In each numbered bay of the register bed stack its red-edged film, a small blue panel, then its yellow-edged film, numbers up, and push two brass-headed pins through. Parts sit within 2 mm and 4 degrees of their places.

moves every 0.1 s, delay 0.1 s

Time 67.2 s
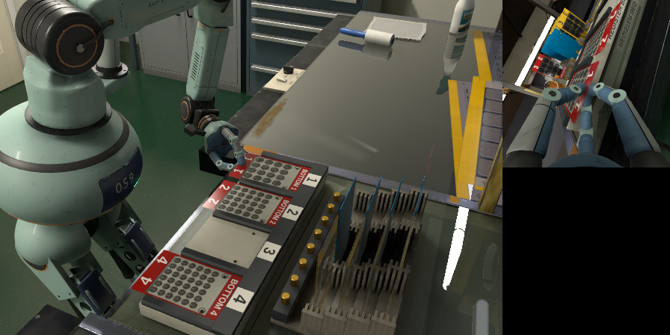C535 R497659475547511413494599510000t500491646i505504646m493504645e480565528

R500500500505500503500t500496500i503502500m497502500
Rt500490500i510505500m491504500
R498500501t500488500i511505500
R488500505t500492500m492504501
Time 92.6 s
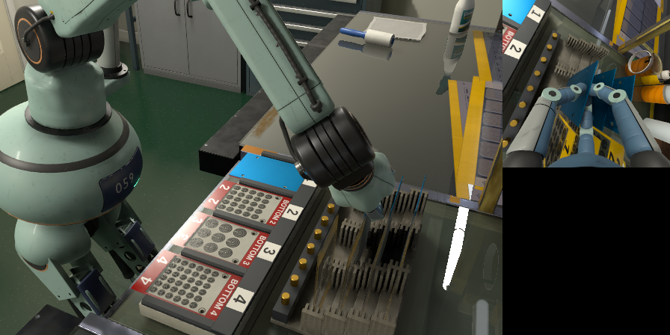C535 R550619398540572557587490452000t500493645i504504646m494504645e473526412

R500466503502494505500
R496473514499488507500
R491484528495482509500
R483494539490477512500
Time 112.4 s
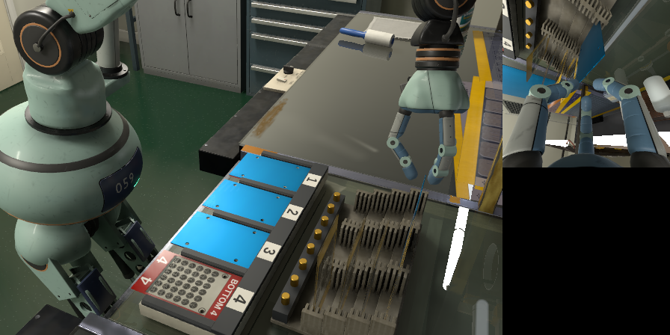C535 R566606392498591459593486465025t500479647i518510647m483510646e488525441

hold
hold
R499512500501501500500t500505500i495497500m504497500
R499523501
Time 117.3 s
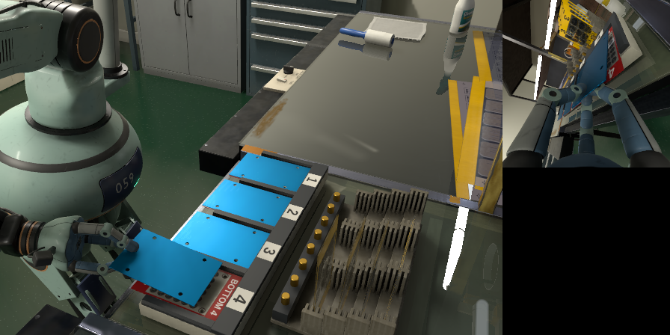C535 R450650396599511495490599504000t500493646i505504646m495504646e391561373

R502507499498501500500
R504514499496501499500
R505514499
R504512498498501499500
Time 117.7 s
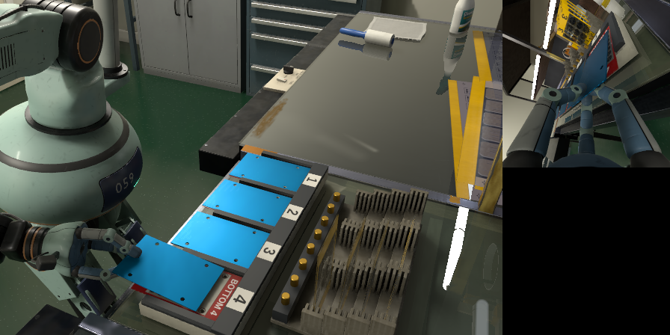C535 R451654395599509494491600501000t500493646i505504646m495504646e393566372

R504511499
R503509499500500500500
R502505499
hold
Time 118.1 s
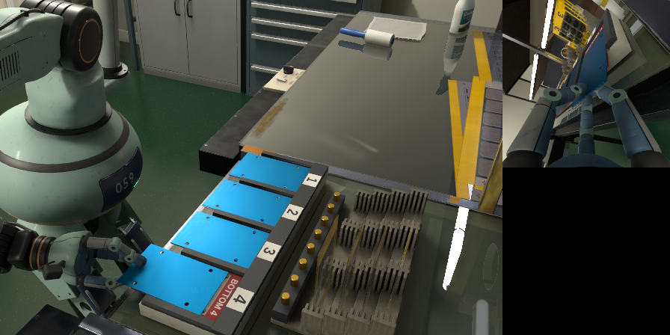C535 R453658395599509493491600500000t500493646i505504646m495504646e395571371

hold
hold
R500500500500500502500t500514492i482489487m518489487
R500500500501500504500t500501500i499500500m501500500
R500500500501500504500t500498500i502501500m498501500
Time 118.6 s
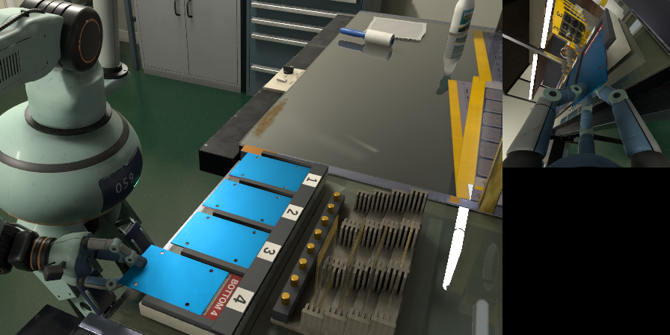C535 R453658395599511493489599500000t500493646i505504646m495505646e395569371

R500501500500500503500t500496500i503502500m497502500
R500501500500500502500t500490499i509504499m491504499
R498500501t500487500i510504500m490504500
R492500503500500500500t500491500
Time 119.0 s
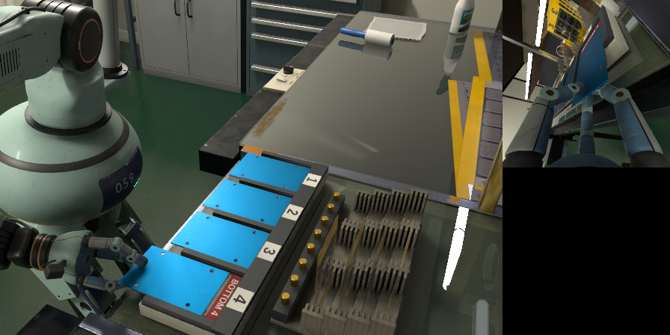C535 R453658395599515493485599501011t500485646i510508646m489508646e395567371

R486500506500500499500
R482500508500500497500i503501500
R483499509500500496500t500501501
R490494508500500496500m499500500
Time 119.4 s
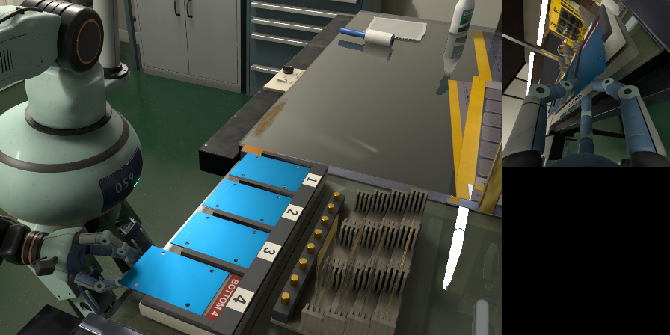C535 R445658398599511493489599501025t500479646i517510647m483510646e384570374

R499489506
R508491503
R514495499
R518498495500500499500
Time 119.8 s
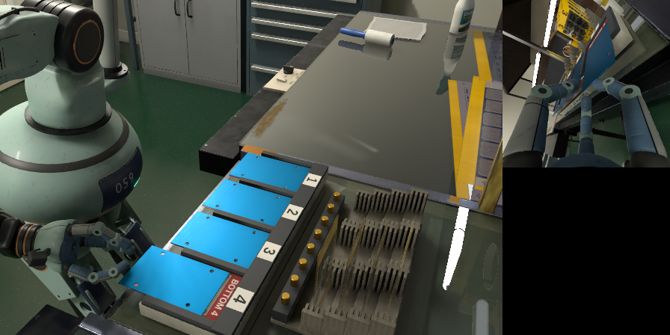C535 R447654400599509493491600501025t500480647i518510647m482510646e387568373

R518500493
R514500494
R508500496
R503500498
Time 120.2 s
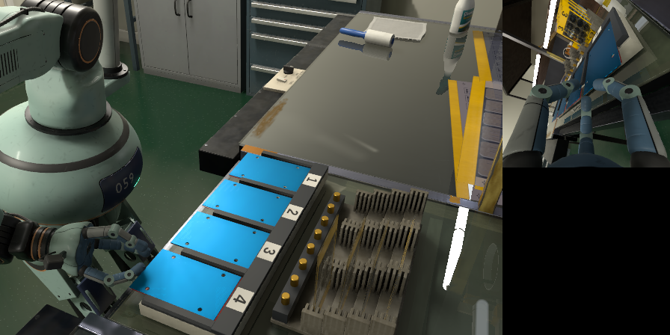C535 R454654397599508493492600501025t500480647i518510647m482510646e396568371

hold
R501500500
hold
R500499500499499500500
R495496502498497501500i502501501
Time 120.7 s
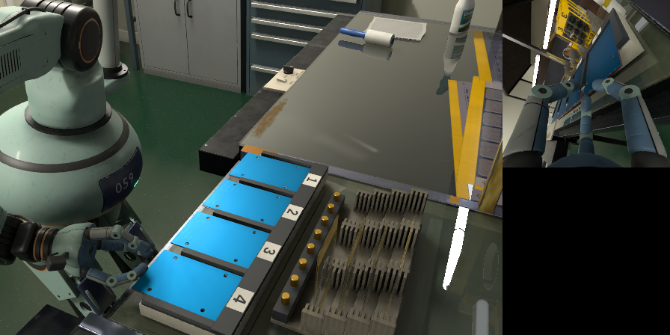C535 R454654397599509494491600500025t500480647i517510646m482510646e396568371

R491492503497494503500
R493485501493487506500
R499478498488479509500i500499500
R509474494484472512500
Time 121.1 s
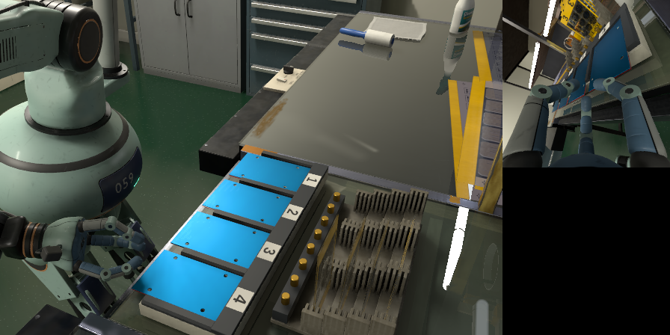C535 R451648398598517511484598487026t500480647i518511647m482510646e398553374

R517473491482468514500i499500500
R524474489481467514500
R529475488480467514500
R534477488480468514500
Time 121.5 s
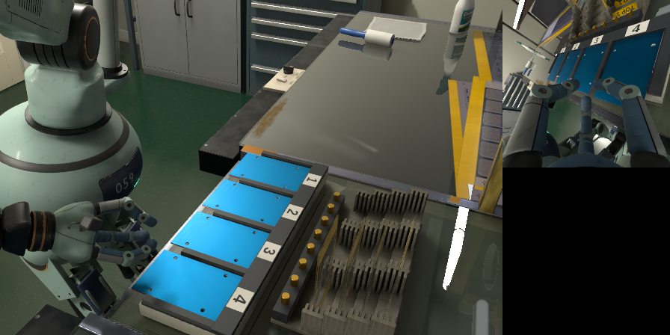C535 R461637395576546546479584450025t500480647i518511647m482510646e422525386

R538477488480469514500
R541477489479469513500
R542479490478470512500
R543480490477471512500
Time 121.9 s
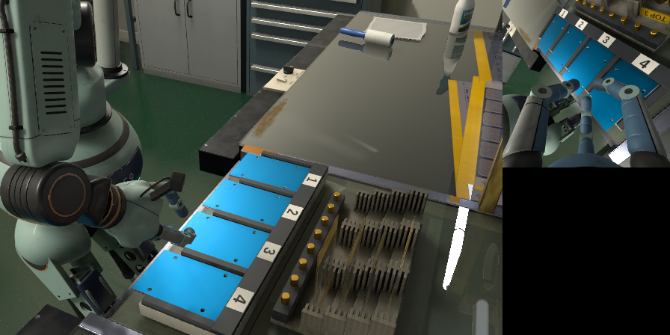C535 R477629390538575554495560420025t500480647i518511647m482510646e442511404

R543481491477472511500
R544481492476472510500
R544482493476472509500
R544483494475472509500
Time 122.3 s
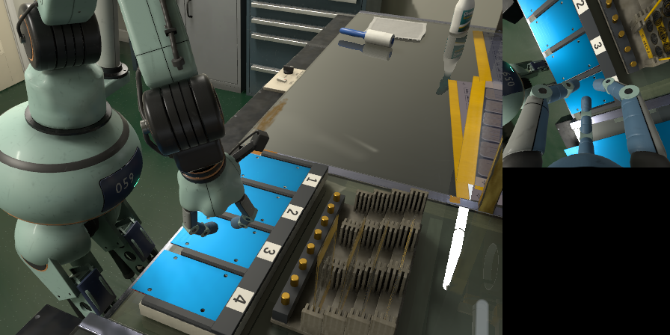C535 R494621386505594532526530408025t500480647i518511647m482510646e454506419

R545485495474472509500
R543487496474472509500
R542489496473473509500
R540492496473473509500
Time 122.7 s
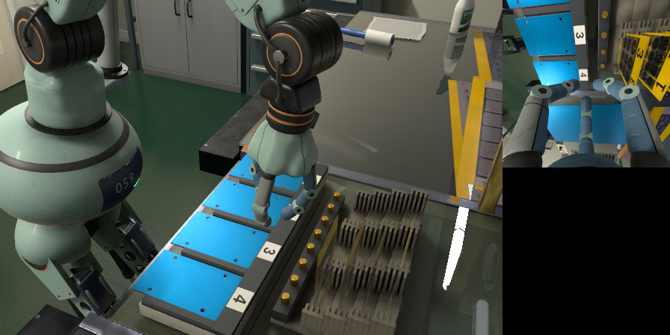C535 R513615382486599491561501420025t500480647i518511647m482510646e464506430

R537495497475474509500
R530499497478477509500
R523502497480479508500
R516505498483482507500
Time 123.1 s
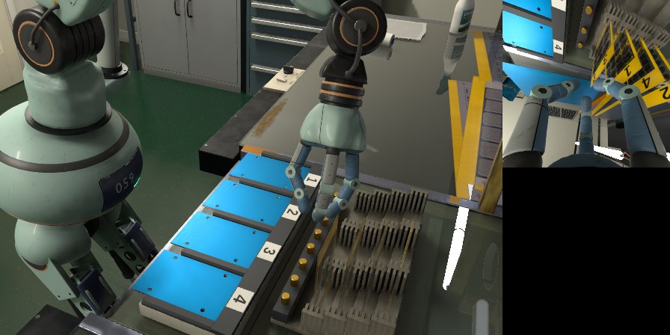C535 R527614379484587453585489449025t500480647i518511647m482510646e472510437

R511506499486486506500
R506505499489489505500
R503504499492492504500
hold
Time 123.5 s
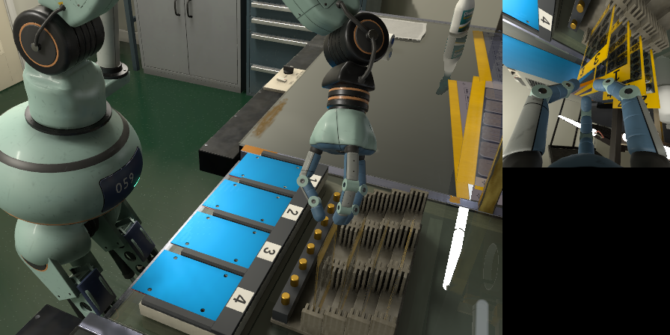C535 R531615378487576436594488467025t500480647i518511647m482510646e476512440

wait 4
R499500500
hold
hold
hold
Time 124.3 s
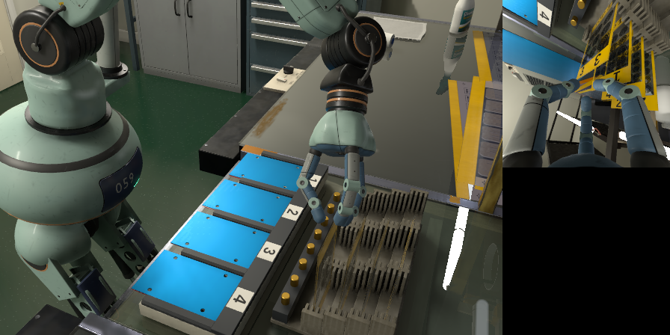C535 R531615378487576436594489468025t500480647i518511647m482510646e476512440

R499512500t500506500i496497500m504498500
R499523500
R500523499t500506500i495497500m504498500
R500518500t500506500i495497500m504497500
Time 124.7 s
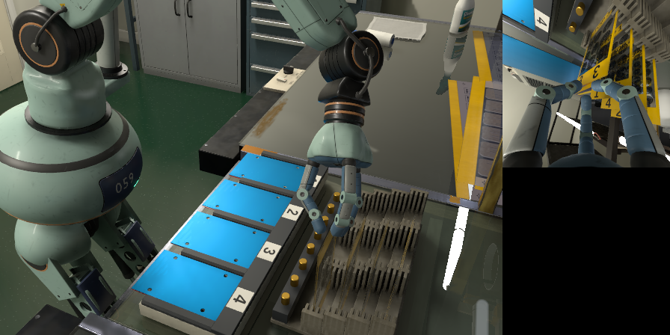C535 R530623378487576436594489468016t500485647i514508647m485509647e479516439

R500512500t500506500i495497500m504497500
R500506500t500506500i495497500m504497500
R500502500t500506500i495497500m505498500
Rt500501499i495497499m505498500
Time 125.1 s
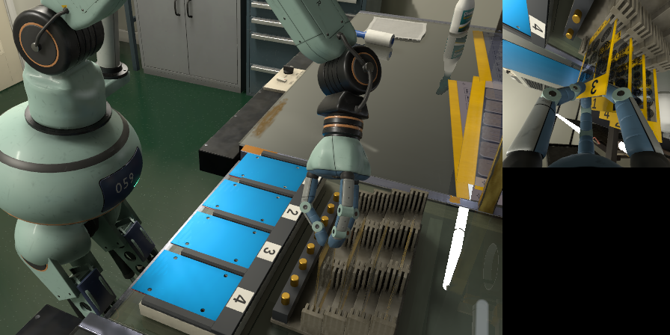C535 R530626378487576436594489468006t500491648i509506648m489506647e481518439

Ri494496499m500500499
Rt500508495i491494494m508494495
Rt500516492i485490488m515491489
R500498500500501501500t500520489i480487483m520488485
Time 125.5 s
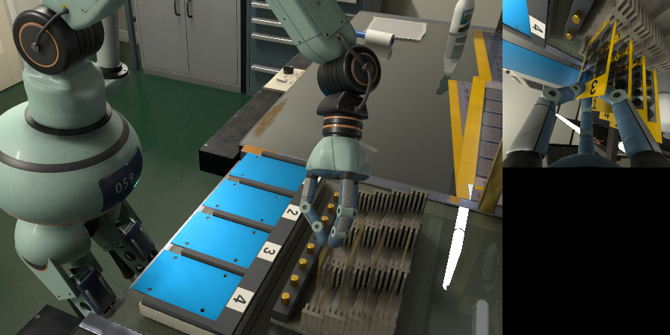C535 R530626378487576436594489468000t500492646i505505646m493505646e481518439

R500489500500502502500m519488486
R500479500501503503500i481487485
R500470500503504504500
R498466500505507504500
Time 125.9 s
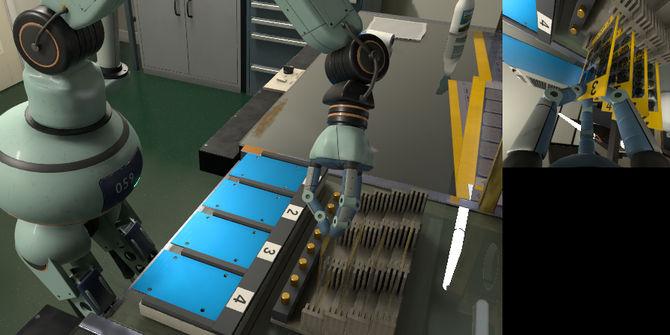C535 R530618378481576438593494463000t500494646i505505646m494506645e479515439

R491471503511513501500
R483480506518519497500
R474490510524523494500
R466498514529527493500
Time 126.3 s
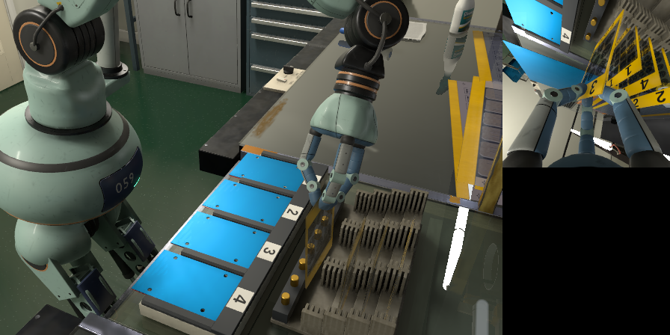C535 R523609382471589465580503441000t500494646i505505646m494506645e473511436

R462505517531528493500
R461512517531528493500
R461517517531528493500
R461520517530528494500
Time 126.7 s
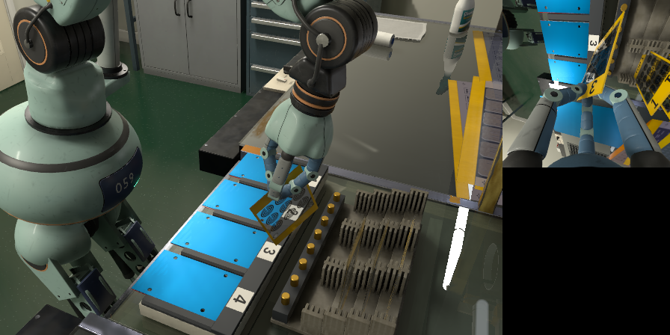C535 R507614391479596519552528419000t500494646i505505646m494505645e464508426

R460523518530529494500
R460525519529529494500
R460527520529529494500
R461527520528529494500
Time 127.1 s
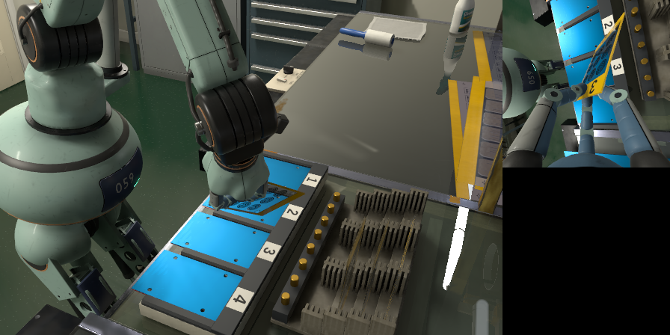C535 R491623401505578562522559423000t500494646i505505646m494505645e456512413

R461528521528531494500
R462527522527531493500
R465526523525531493500
R466526524525532494500
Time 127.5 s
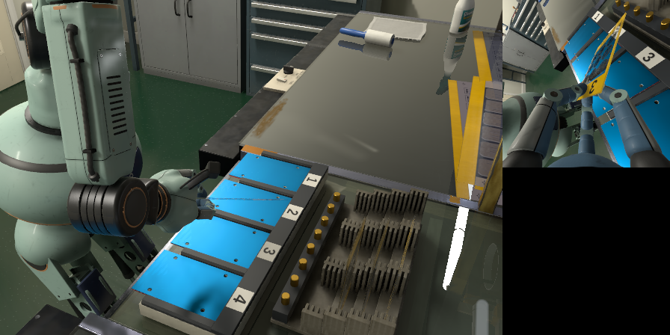C535 R475635412551542575497588452000t500494646i505505646m494505645e445524393

R469526522524532494500
R472524521522532494500
R478521519519530495500
R485518516516526496500
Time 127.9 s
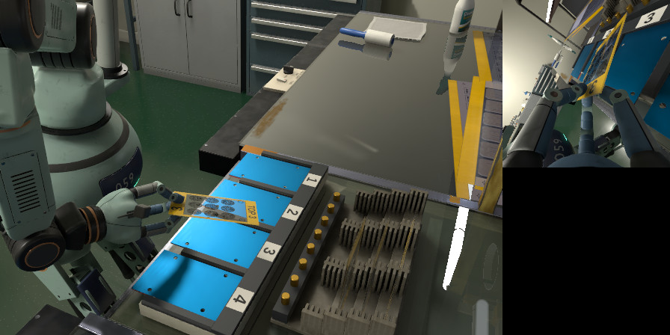C535 R465643419582518555491598482000t500494646i505506646m494505645e425547375

R490515512514523496500
R494511507511519497500
R497508504508514498500
R499506502506509499500
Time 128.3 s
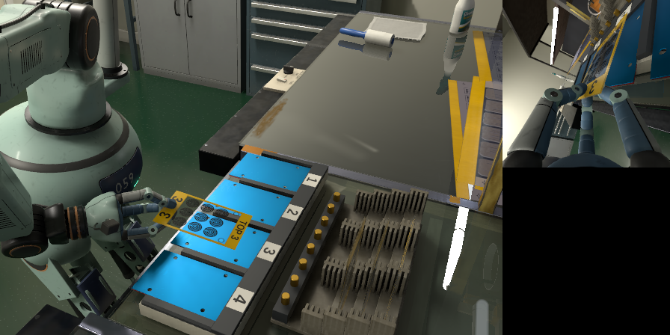C535 R463648422595505530494600503000t500494646i505506646m494505645e411566369

R500503501503504500500
hold
hold
hold
hold
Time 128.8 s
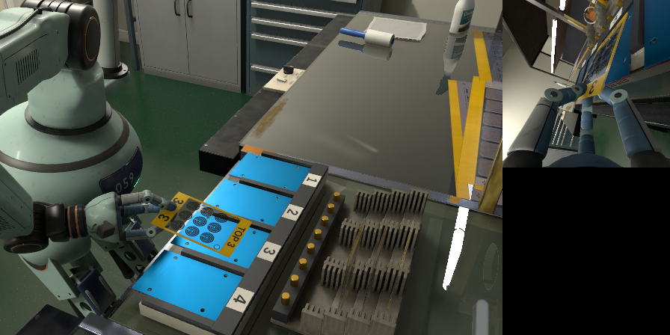C535 R463649422596505526494600505000t500494646i505506646m494505645e410568369

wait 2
R501500501
hold
R500500500
hold
R501504500499501499500
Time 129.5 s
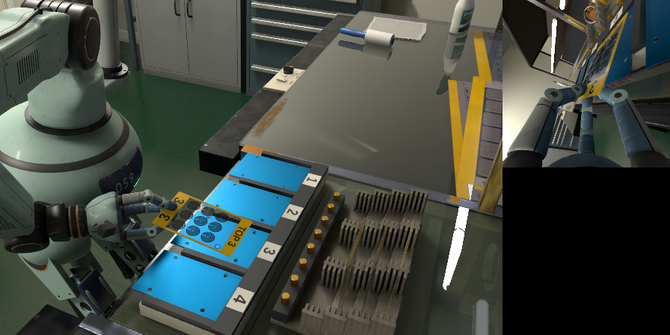C535 R463649422596505526494600505000t500494646i505506646m494505645e410568369

R503511500497502497500
R504514500496502497500
R504512499497501500500
R504510499497500503500
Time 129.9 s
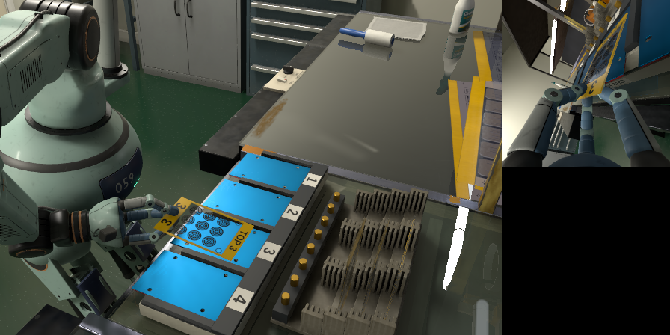C535 R464654422597503524497600501000t500494646i505506646m494505645e412575368

R503509499497500504500
R502507499498500504500
R501503499499500502500
hold
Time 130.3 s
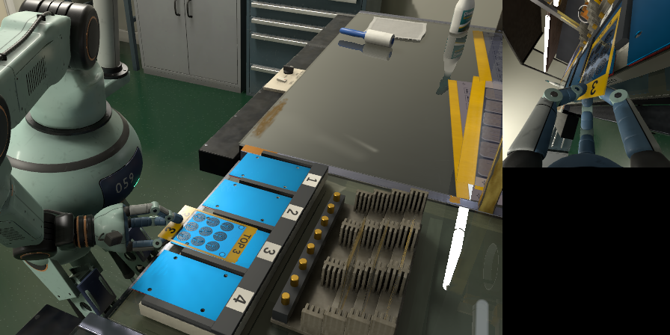C535 R466657422597508524492600498000t500494646i505505646m494506645e414575368

hold
R500501500499500502500t500509495i490493493m509494494
R500501500499500505500t500501500i499500500m501500500
R500500500499500505500t500498500i502501500m498501500
R500500500499500503500t500496500i503502500m497501500
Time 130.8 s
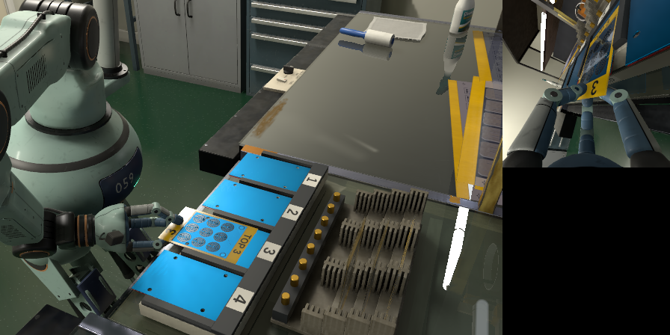C535 R466657422596513524488599497002t500493647i506507647m493507646e414572369

Rt500488499i509504499m491504500
R499500501t500486499i510503500m491503500
R492500504t500490500m492502501
R484500508501500499500t500497501i506501501m496501501
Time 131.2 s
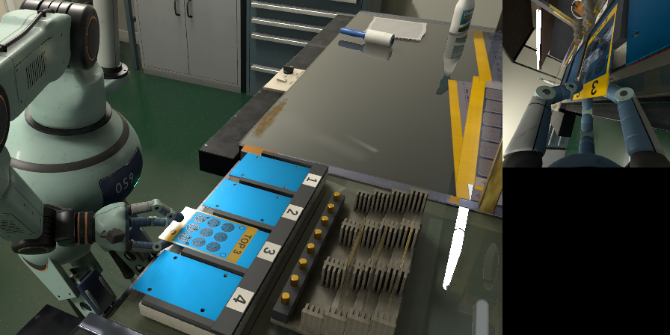C535 R464658422596514524486599496022t500479646i515510646m484510646e412572369

R479500509501500497500
R480498509501500496500
R489494507501500497500
R498490505500499498500m499500500
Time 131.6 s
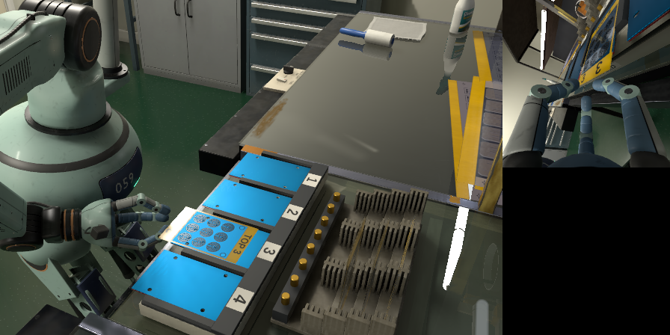C535 R457657426597510523490599498025t500480647i518510647m483510646e399575370

R507492502500499499500
R513496498
R517499494
R517500493
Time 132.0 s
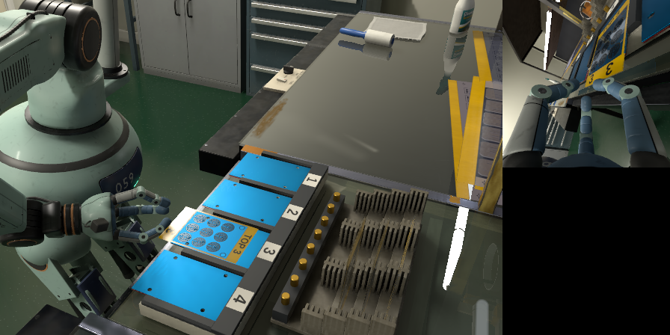C535 R461654426597509524492600498025t500480647i518510647m482510646e407573369

R513500495
R508500496
hold
hold
